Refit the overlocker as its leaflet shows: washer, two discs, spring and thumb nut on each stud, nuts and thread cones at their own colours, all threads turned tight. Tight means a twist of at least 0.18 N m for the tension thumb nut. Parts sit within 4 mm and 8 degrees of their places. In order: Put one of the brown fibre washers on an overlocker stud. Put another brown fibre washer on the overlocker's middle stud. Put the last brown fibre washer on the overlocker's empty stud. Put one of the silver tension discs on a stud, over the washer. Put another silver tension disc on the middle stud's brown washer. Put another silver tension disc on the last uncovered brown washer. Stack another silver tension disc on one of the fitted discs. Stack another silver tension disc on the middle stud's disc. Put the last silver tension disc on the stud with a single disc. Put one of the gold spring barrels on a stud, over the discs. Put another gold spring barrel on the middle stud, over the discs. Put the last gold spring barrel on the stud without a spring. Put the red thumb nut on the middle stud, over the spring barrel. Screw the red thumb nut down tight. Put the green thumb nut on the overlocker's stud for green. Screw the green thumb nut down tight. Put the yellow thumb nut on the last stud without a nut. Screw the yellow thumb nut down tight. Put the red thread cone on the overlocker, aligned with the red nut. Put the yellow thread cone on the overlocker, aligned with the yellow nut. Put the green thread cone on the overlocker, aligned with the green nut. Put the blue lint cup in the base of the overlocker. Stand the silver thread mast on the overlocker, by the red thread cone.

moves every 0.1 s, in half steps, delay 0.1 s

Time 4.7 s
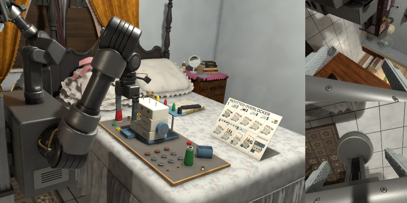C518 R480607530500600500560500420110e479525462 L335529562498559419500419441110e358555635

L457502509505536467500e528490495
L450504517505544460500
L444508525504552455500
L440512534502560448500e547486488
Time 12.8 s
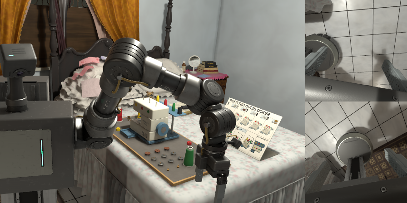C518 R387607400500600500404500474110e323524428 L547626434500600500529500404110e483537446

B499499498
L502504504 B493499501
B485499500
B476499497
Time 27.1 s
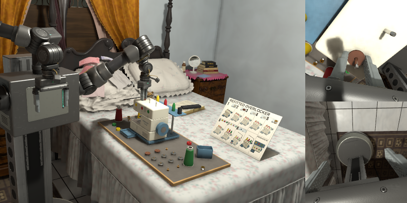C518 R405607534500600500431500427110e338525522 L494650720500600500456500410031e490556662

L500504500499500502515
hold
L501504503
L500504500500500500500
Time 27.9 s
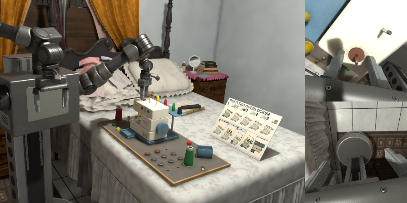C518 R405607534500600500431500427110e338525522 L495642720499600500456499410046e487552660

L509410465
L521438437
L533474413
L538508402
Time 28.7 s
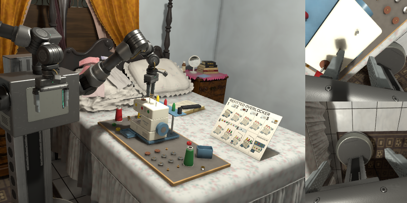C518 R405607534500600500431500427110e338525523 L506634688499600500457500410046e481548632

L536536398
L537536400
L536540401
L536550406
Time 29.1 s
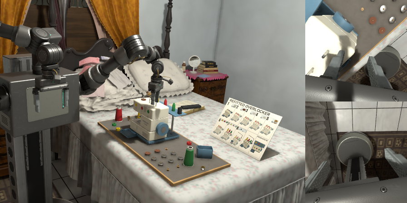C518 R405607534500600500431500427110e338525523 L514641668499600500457500410046e481554618

L532564415
L527580429e509544458
L520594446e518552466
L513604463e527562475
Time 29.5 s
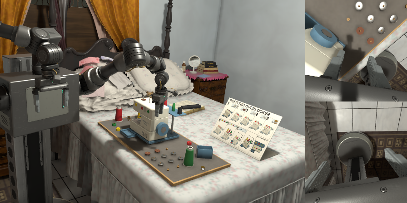C518 R405607533500600500431500427110e338525523 L519656653499600500457500410046e483564609

L506610480e533568484
L503612492
L501612498
L499612502
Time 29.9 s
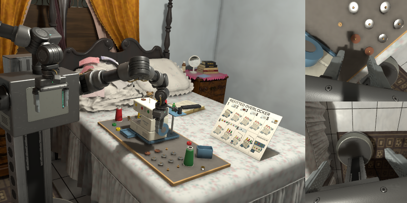C518 R405607534500600500431500427110e338525523 L520676650499600500456499410046e489575607

L499600502
L500580500
L500552500
L500524500
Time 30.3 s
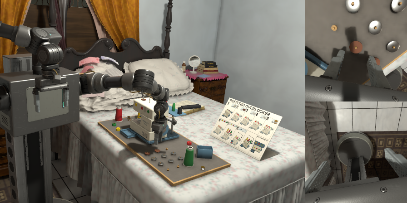C518 R405607534500600500431500427110e338525523 L520695650499600500456499410046e495593607

hold
hold
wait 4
L497500501
hold
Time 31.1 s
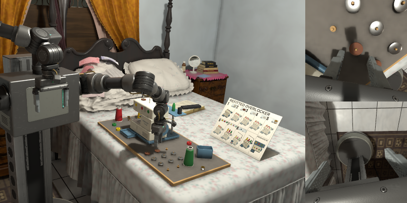C518 R405607534500600500431500427110e338525523 L520695650499600500456499410046e495593607

L500502500
hold
L500506500
L500528500
L503550499
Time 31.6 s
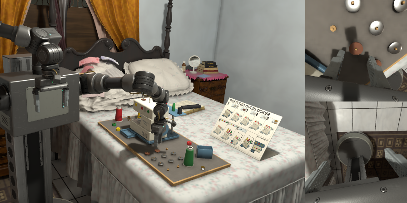C518 R405607534500600500431500427110e338525523 L520696650499600500456499410046e495593607

L503560499e509536504
L502550501501498498500
L499530502
hold
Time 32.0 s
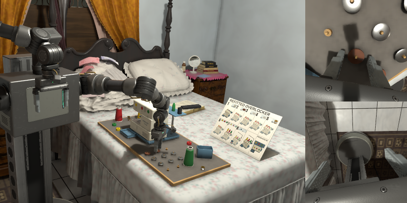C518 R405607534500600500431500427110e338525523 L521705650500600500457500410046e497600607

hold
L500502500500500500460
L502502501500500500460
L500502500500500500460
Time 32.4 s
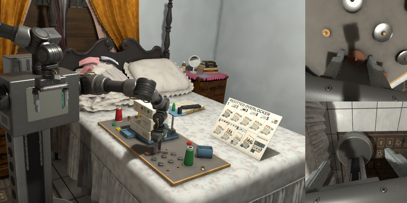C518 R405607534500600500431500427110e338525523 L521707650500600500457500410046e497602607

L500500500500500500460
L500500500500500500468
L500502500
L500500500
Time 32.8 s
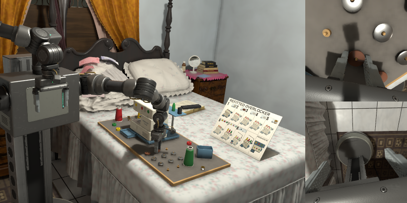C518 R405607534500600500431500427110e338525523 L521707650500600500457500410031e497601607

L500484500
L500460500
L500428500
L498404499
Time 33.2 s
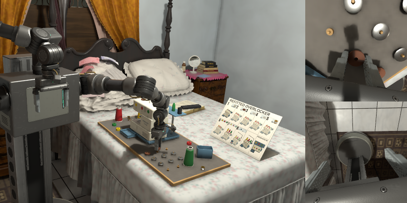C518 R405607534500600500431500427110e338525523 L521699651500600500457500410032e495595607

L499390502
L498388503e469404503
L497386512e468404512
L494386520e467408516
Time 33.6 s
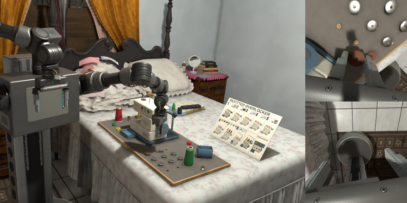C518 R405607533500600500431500427110e338525523 L521679651500600500457500410031e491582606

L489392534e470416523
L486398546
L483406561
L481412570
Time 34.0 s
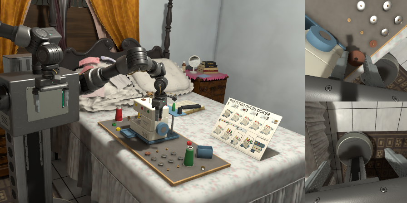C518 R405607533500600500431500427110e338525522 L518654660500600500457500410030e485562613

L477420579
L474430587500502500500
L472440595
L472444597
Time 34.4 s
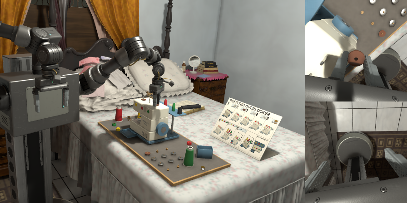C518 R405607534500600500431500427110e338525522 L513641675500600500456500410030e483554621

L471448599
L470448601e485462579
L470452601e483464581
L473462593e485472575
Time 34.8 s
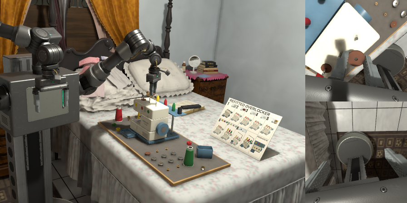C518 R405607534500600500431500427110e338525523 L507628697500600499456500410030e480545641

L480498561
L492534526
L501536503
L502518497
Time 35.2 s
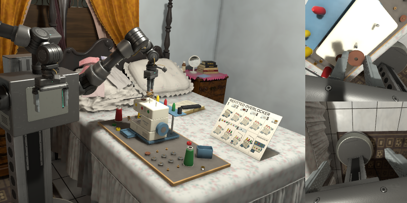C518 R405607534500600500431500427110e338525523 L504631705500600500456500410030e483546647

hold
hold
hold
L502526501
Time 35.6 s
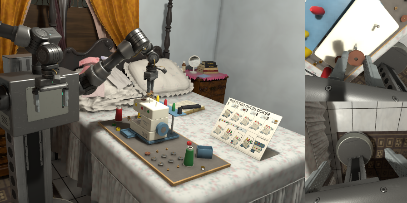C518 R405607534500600500431500427110e338525522 L504631705500600500456500410030e483547647

L503548499
L500560500
L500556500
L498550499
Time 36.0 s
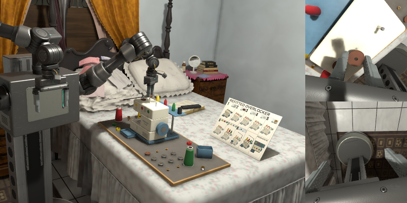C518 R405607534500600500431500427110e338525523 L504641705500600500456500410030e488552647

L498542499
L500538500
L500534500
L500524500
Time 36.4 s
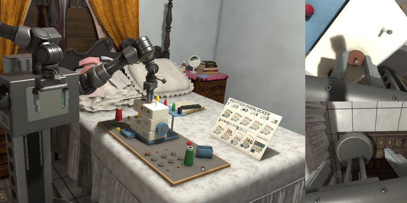C518 R405607534500600500431500427110e338525523 L504648705500600500456500410030e491556648

hold
hold
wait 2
L500502500500500500515
hold
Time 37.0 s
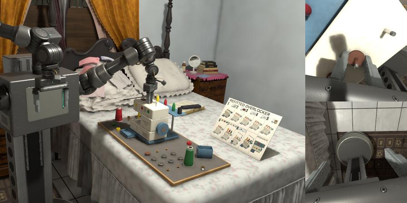C518 R405607534500600500431500427110e338525522 L504650705500600500456500410030e492557648

hold
hold
hold
hold
L500486500
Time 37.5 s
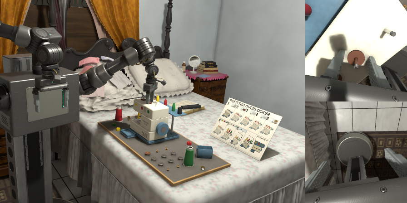C518 R405607534500600500431500427110e338525523 L504650705500600500456500410045e492557648

L500458500
L499428494
L499408487
L500416464
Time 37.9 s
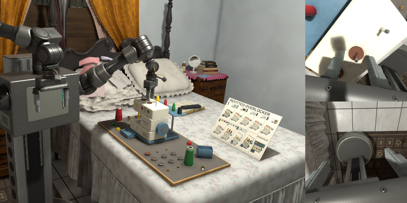C518 R405607534500600500431500427110e338525523 L505639704500600500456500410045e486550645

L500448432e456464441
L501490406e468486420
L502524397
L502542397
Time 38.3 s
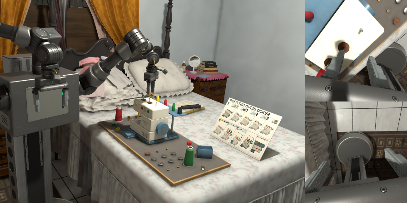C518 R405607534500600500431500427110e338525523 L505630693501600500456500410045e480546635

L501548399
L501550399
L500548401
L501550399
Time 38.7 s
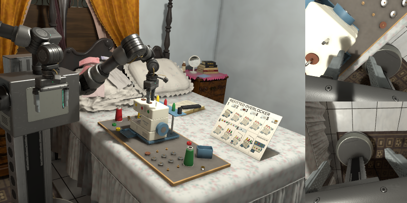C518 R405607534500600500431500427110e338525523 L505640670500600500456500410045e478554613

L500552401
L501560406
L502570416e486540442
L500582432
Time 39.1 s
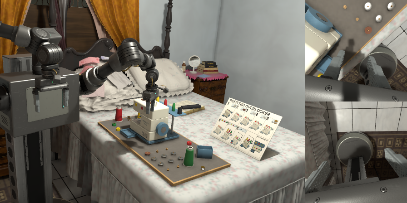C518 R405607533500600500431500427110e338525523 L506651650500600500456500410045e475563599

L501594450
L501606467500498500500
L501610484
L499612494
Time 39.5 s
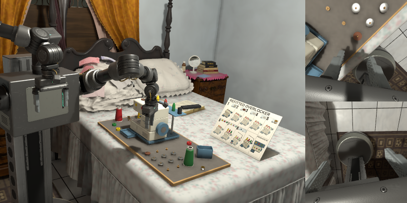C518 R405607533500600500431500427110e338525523 L506670641500600501457500410045e479578592

L500610500498500499500
L500598500e528570502
L500578500e519552504
L498550499
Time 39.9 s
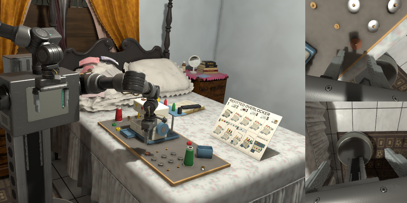C518 R405607534500600500431500427110e338525522 L506689641500600500457500410045e484591592

L500524500
L500506500
hold
hold
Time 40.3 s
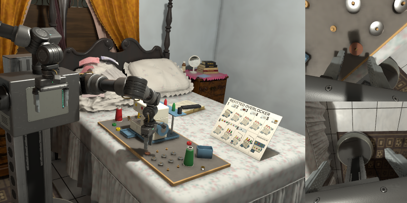C518 R405607534500600500431500427110e338525522 L506695641500600500457500410045e486596592

L502528501
L503552499
L502560501
L501548498
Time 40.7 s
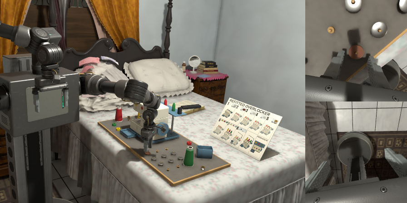C518 R405607534500600500431500427110e338525523 L506703641500600500457500410045e487603593

L498530499
hold
hold
L499502502500500500460
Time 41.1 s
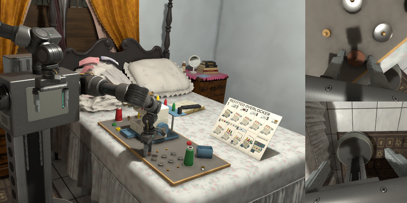C518 R405607534500600500431500427110e338525522 L506706640500600500457500410045e487606593

L500502500500500500460
L500502500500500500460
L500502500500500500467
L500498500
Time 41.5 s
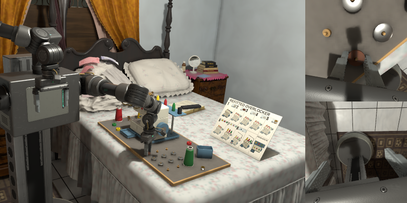C518 R405607534500600500431500427110e338525522 L506707641500600500457500410031e487606593

L500482500
L500460500
L500432500
L500408500
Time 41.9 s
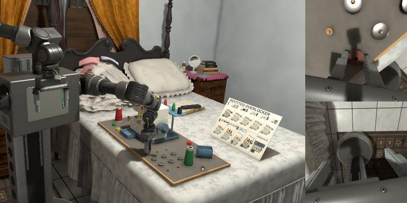C518 R405607534500600500431500427110e338525522 L506701641500600500457500410031e487603592

L501392506e478398507
L500388510
L504392519
L505394528
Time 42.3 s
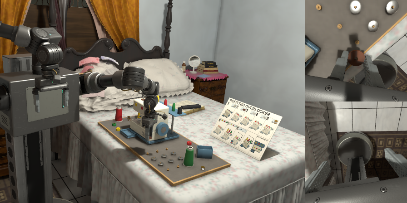C518 R405607534500600500431500427110e338525523 L507676642501600500457500410031e482580594

L508400542
L509402554
L511408566
L512418574e498432564
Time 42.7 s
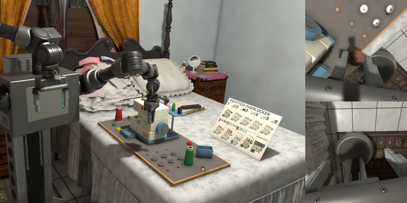C518 R405607533500600500431500427110e338525523 L508658651500600500457500410031e480569600

L515426581e502438572
L515432588
L515438591
L516440593
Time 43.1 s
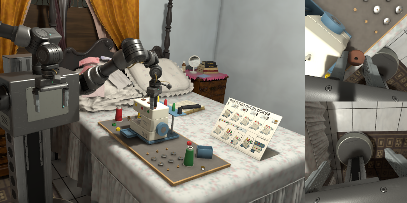C518 R405607534500600500431500427110e338525523 L511643667500600500457500410031e481557614

L516440593
L515444591
L512466571
L508490549
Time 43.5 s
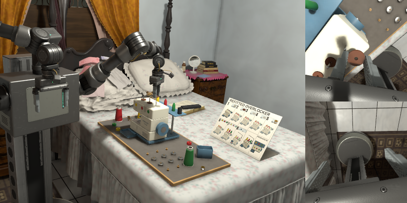C518 R405607534500600500431500427110e338525522 L514631687500600499457499410031e482549634

L504504522
L503504507
hold
hold
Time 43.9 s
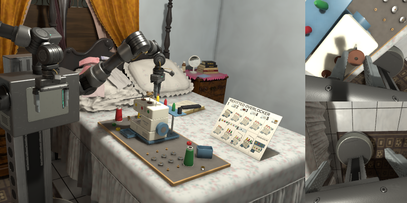C518 R405607534500600500431500427110e338525523 L515631690500600500457500410031e483549636

hold
L500524500
L502548501
L502560501
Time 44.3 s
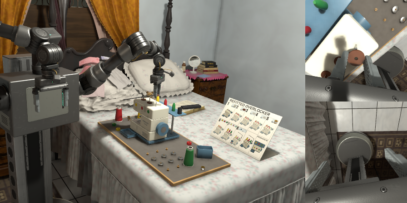C518 R405607534500600500431500427110e338525523 L514635690500600500457500410031e485552636

L500556500
L498548499
L498542499
L500540500
